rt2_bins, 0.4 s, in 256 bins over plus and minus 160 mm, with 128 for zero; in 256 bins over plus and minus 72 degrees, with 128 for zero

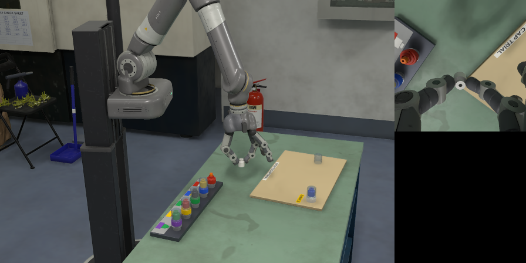R 463 -206 940, 4 1 -100, 93 35 4, 16, tips 0 -21 175, 30 95 176, 0 19 178, -30 95 176. Base. Camera 561 -1900 1718, -14 92 -37, 99 13 -3

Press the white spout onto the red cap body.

0 58 116 128 128 128 128 253 128 128 128 128 128 128 128 128 128 128 128 128 128 128 128
